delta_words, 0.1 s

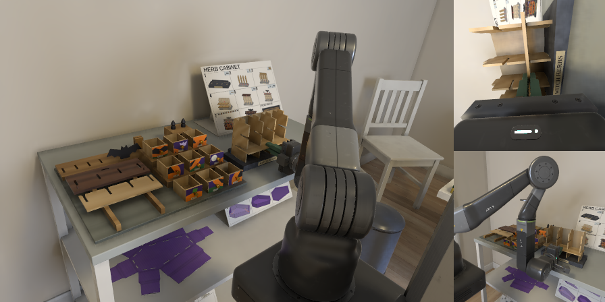R 186 479 999, -62 0 78, 0 100 0, 4. Base. Camera 547, 3 45 89, 100 -7 0

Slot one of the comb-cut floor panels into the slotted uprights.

R left 9 away 11 tipaway 0 close 4 B500500500
